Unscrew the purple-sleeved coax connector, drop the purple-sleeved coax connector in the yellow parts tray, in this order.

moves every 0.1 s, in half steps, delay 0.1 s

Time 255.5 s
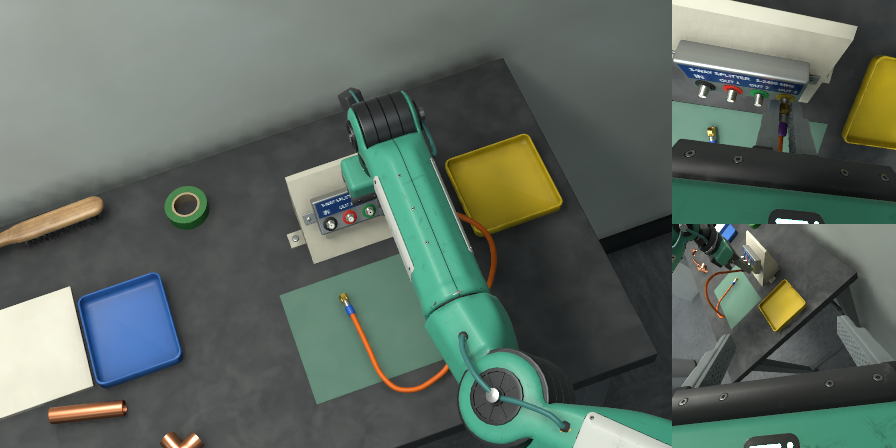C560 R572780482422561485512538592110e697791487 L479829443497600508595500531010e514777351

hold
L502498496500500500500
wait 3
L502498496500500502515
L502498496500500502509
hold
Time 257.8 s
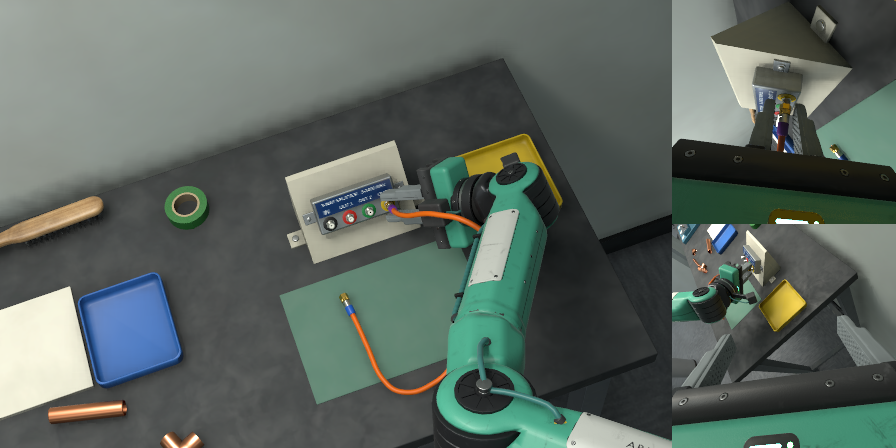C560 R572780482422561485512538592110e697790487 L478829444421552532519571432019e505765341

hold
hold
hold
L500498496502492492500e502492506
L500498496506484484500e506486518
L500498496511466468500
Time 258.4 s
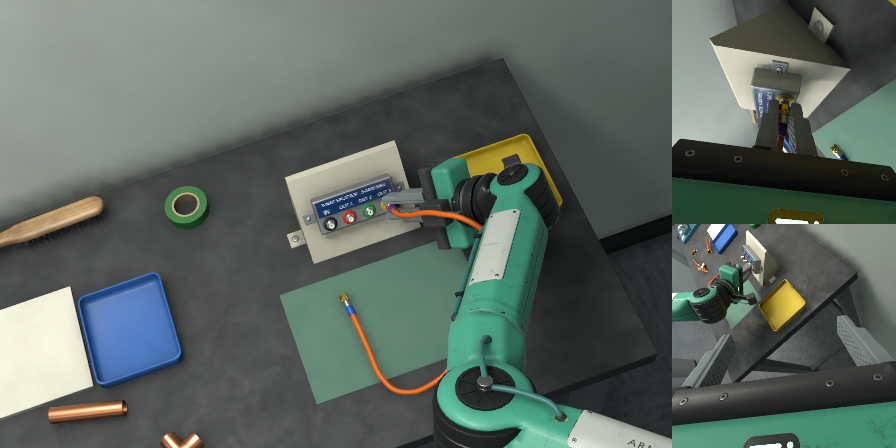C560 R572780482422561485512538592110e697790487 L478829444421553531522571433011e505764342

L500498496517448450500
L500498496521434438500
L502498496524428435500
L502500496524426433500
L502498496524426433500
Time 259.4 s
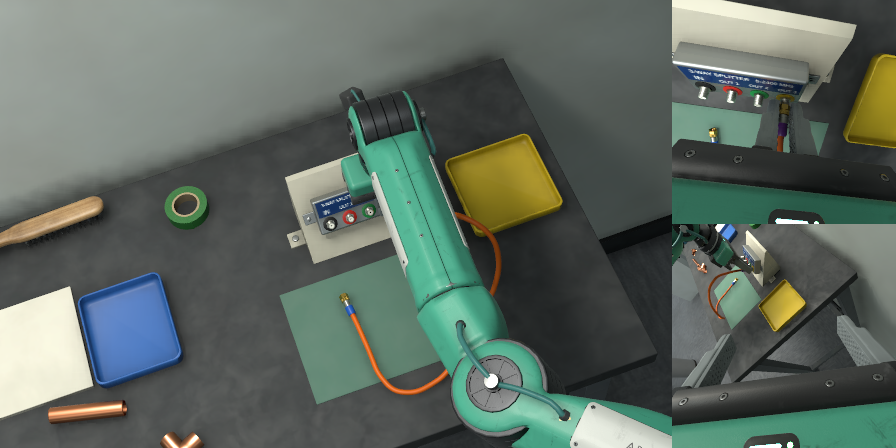C560 R572780482422561485512538592110e697790487 L479829443503600509593494535011e512772351

L504498498511460464500
L504498498506478480500
hold
hold
L504498498500500502515
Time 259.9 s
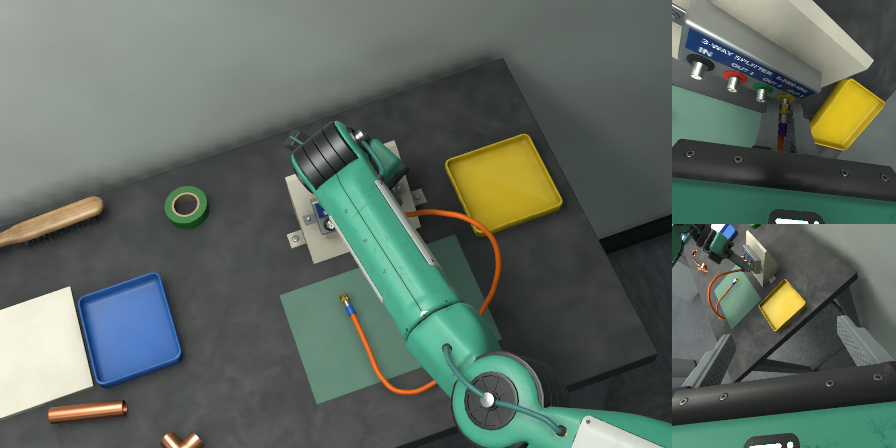C560 R572780482422561485512538592110e697791487 L479829444527593523572464560011e512775350

L504498498500500502508
hold
hold
L500498494498502502500
L500498494496514514500
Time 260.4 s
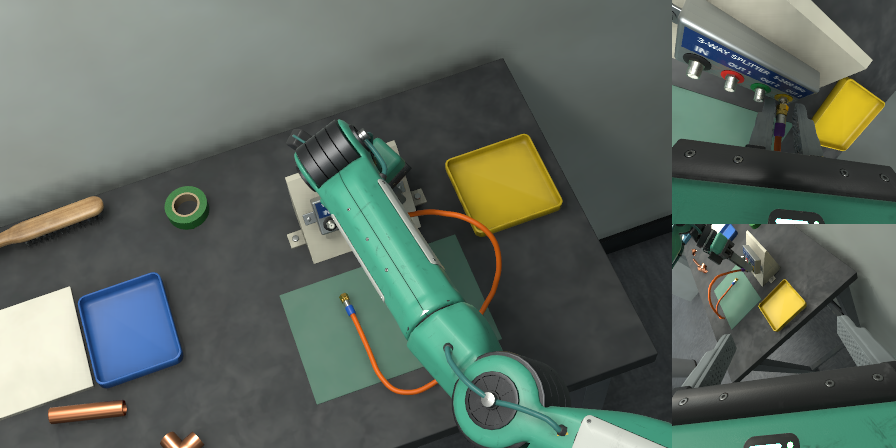C560 R572780482422561485512538592110e697790487 L480829444527594523572465560019e512775350

L500498496491532530500
L498496496485554552500
L498496496478572568500
L498498496474580577500
L496496496474582579500
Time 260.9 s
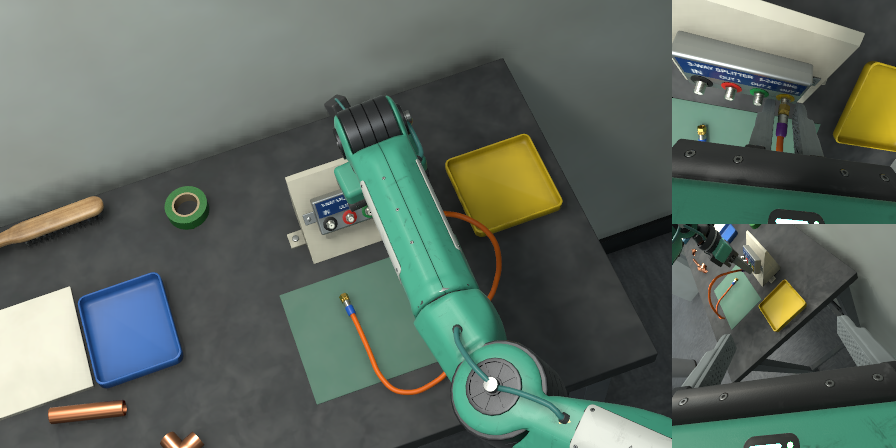C560 R572780482422561485512538592110e697790487 L479829443498600508595499531019e511771350

L496496496474584579500
L498496496474584579500
L500496498474582579500
L500496498476578575500
L500496500481562560500
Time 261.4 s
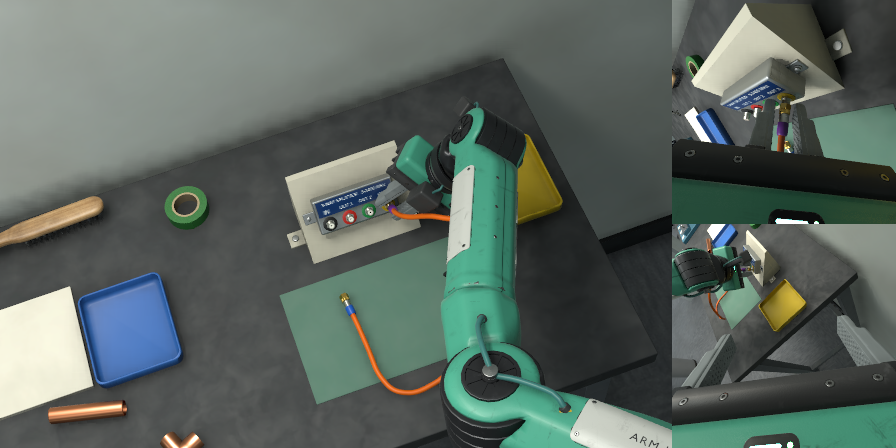C560 R572780482422561485512538592110e697790487 L478829443435575513564563456019e507764346

L500498498487542540500
L502498498494522520500
L502498498498508506481
hold
hold
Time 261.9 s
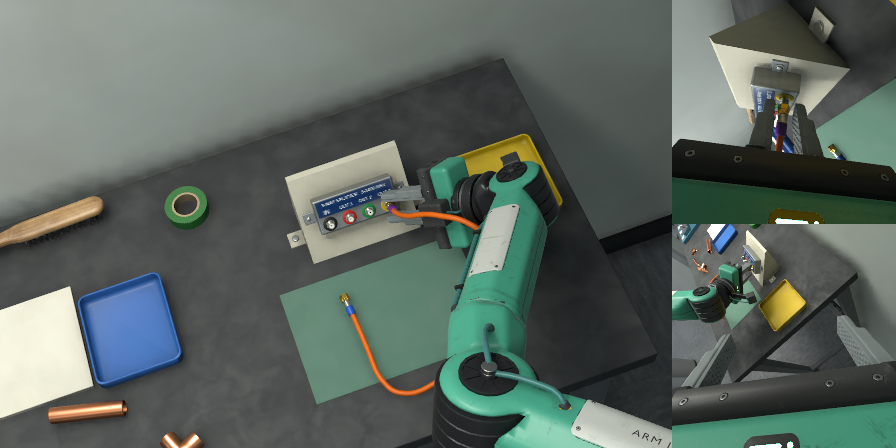C560 R572780482422561485512538592110e697790487 L478829443421554531522571433012e505760343

hold
L500498498502498498500
L500498498504490490500
L500498496508478480500
L500498496513458462500
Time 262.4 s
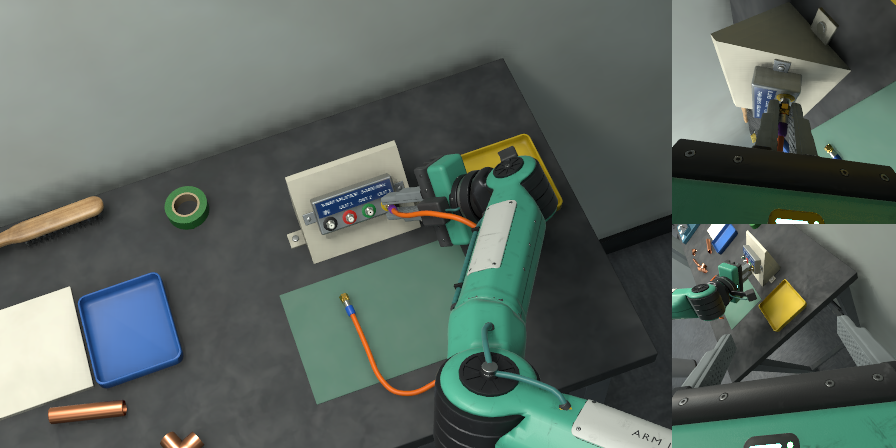C560 R572780482422561485512538592110e697790487 L478829443423557528529571435011e505761343

L500498496517442446500
L500500496521432436500
L502500496524428435500
L502500496524428433500
L502498496524428433500
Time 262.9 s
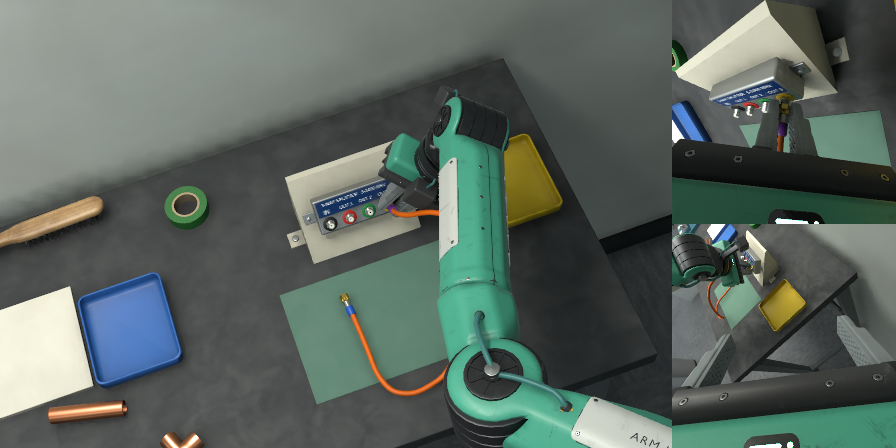C560 R572780482422561485512538592110e697790487 L479829443455589504587545480011e508766347

L502498496524426433500
L504498498522426432500
L504498498522428434500
L504498498519434440500
L504498498515450456500
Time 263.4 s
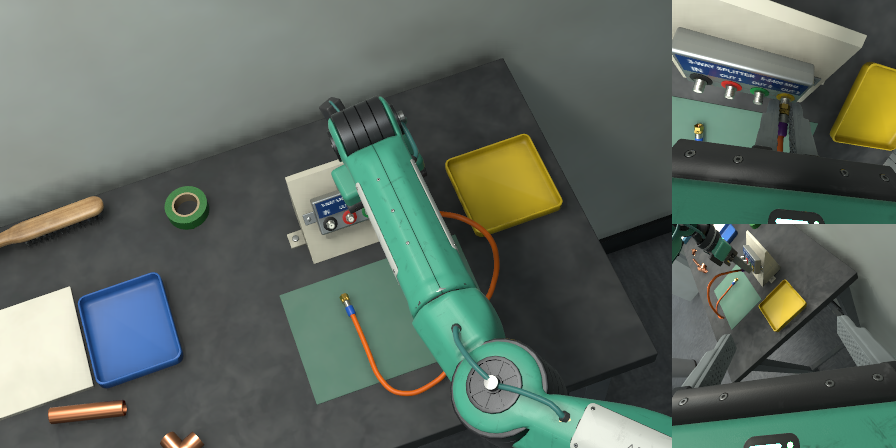C560 R572780482422561485512538592110e697790487 L479829443513598514588483545011e512771351

L502498498509468472500
L502498498504484486500
hold
hold
L502498498500500500515
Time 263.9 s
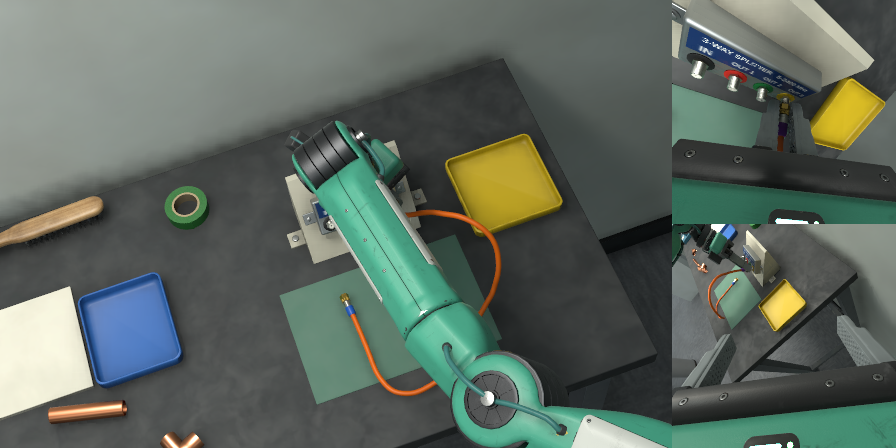C560 R572780482422561485512538592110e697791487 L479829443527593523572464560011e512774349

L502498498500500500508
hold
hold
L500498496500504504500
L500498494496514514500
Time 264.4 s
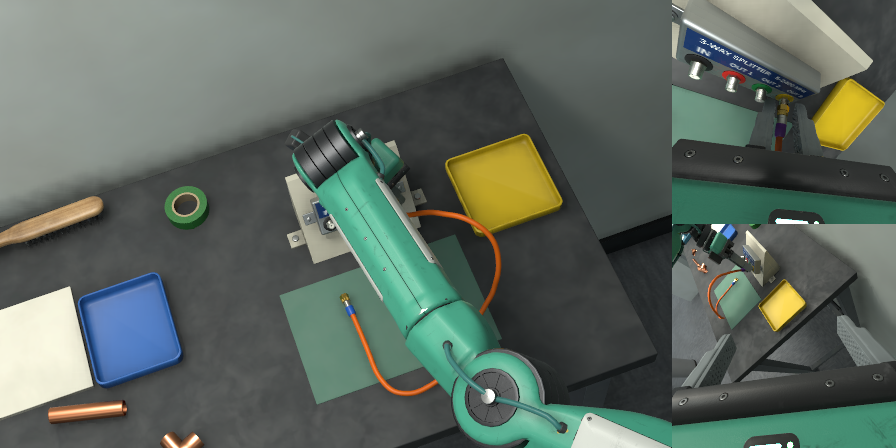C560 R572780482422561485512538592110e697790487 L480829444527593523572464560019e512774350

L500498494491530530500
L502496496485552552500
L500498496478572570500
L498496496474582577500
L496496496474582579500e492486494
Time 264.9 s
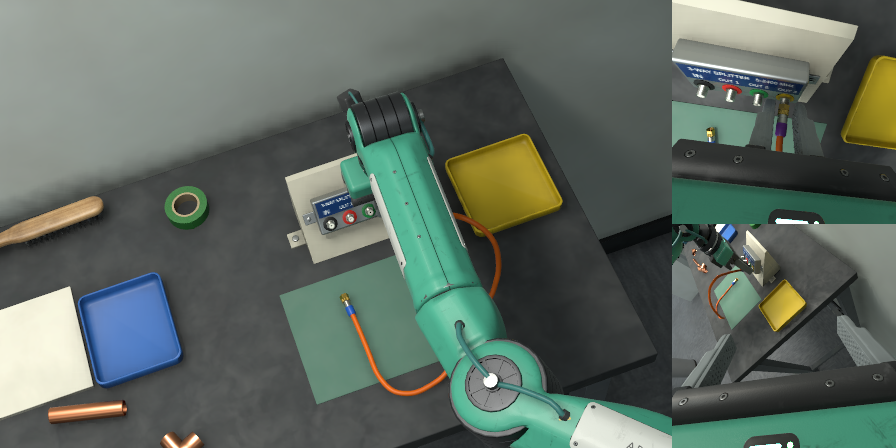C560 R572780482422561485512538592110e697790487 L479829443491599506597507524019e511771350

L496496496474582579500
L498498498474582579500
L498496498474582577500
L500496498476578573500
L500496498481562560500
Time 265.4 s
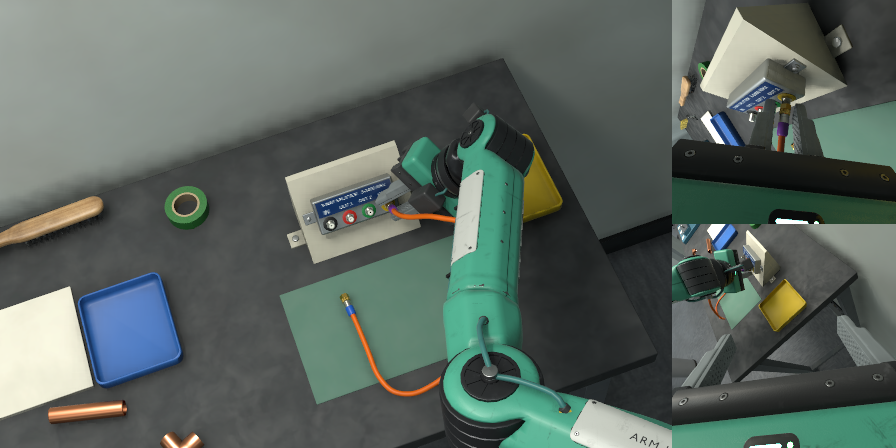C560 R572780482422561485512538592110e697790487 L478829443432571516557566450019e507765345

L500498498487542542500
L500496500494522520500
L502498498498508506481
hold
hold
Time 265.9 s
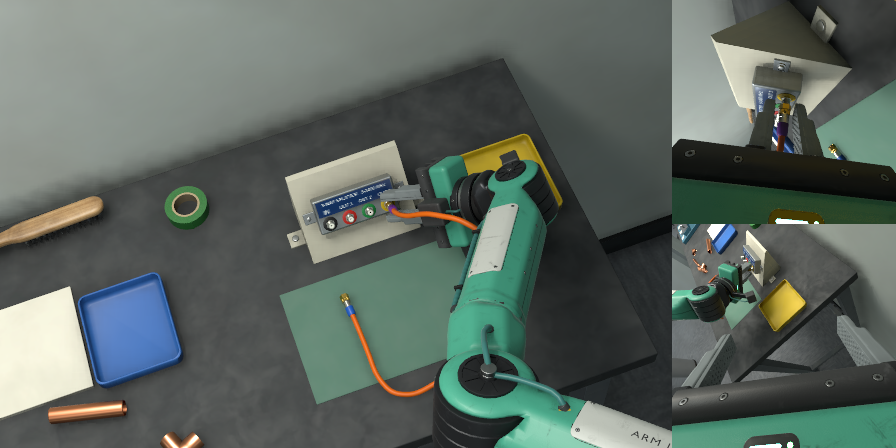C560 R572780482422561485512538592110e697790487 L478829443421554530523571433012e505761343

hold
L500498498502498498500
L500498498504490490500
L500498498506478480500
L500498496513458462500
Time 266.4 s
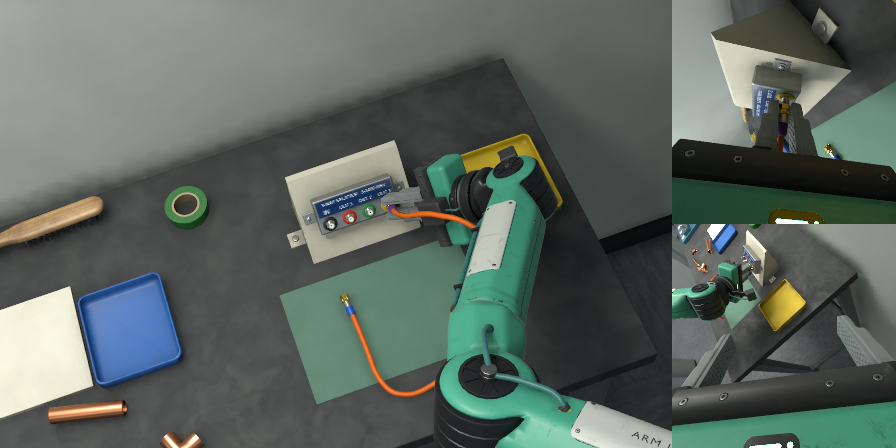C560 R572780482422561485512538592110e697790487 L478829443423557527530571436011e505761343

L500498496519442446500
L500500496521432436500
L502498496524430435500
L502498496524428433500
L502498498524426433500
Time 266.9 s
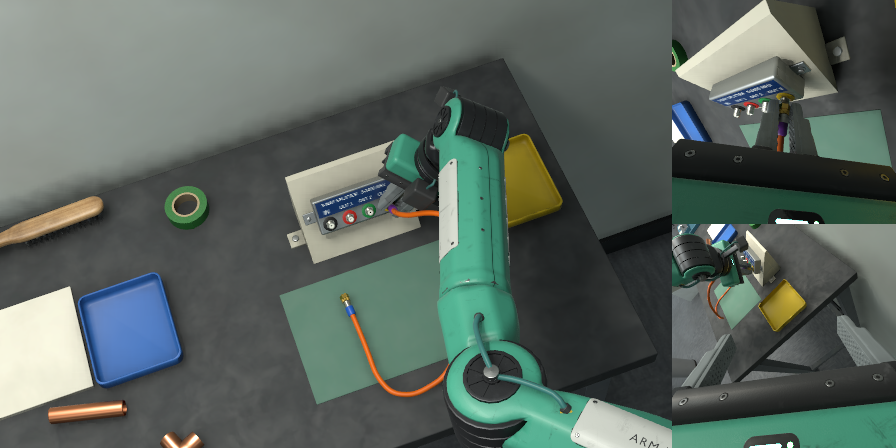C560 R572780482422561485512538592110e697790487 L479829443461592503591540487011e509768348

L502498498524426433500
L504498498524428435500
L504498498522430434500
L504496498519434438500
L504496498515450454500
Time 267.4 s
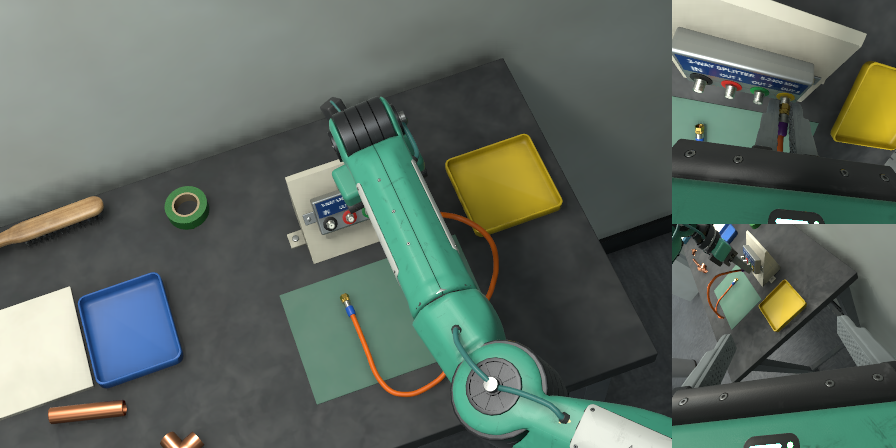C560 R572780482422561485512538592110e697790487 L479829443512598513588483545011e512772350

L502496498509468470500
L502496498504484486500
hold
hold
L502498498500500500514
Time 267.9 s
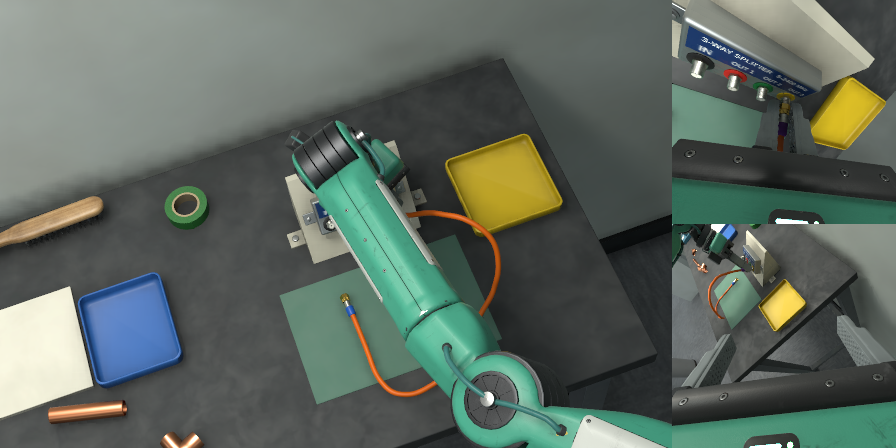C560 R572780482422561485512538592110e697790487 L480829443527593523572464560011e512774349

L502498498500500500508
hold
hold
L500498496500502504500
L500498496496514514500
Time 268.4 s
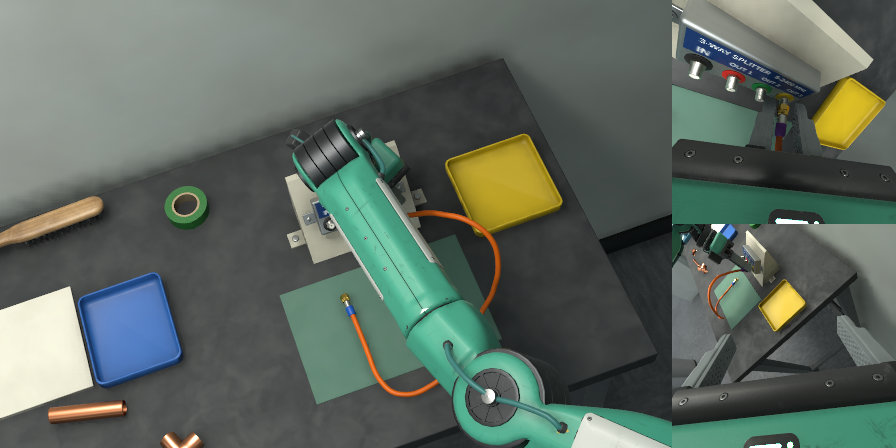C560 R572780482422561485512538592110e697790487 L480829444527593523572465560019e512774350

L500498496491530530500
L502496496485552552500
L500498494478572570500
L498496496474582577500
L496496496474582579500
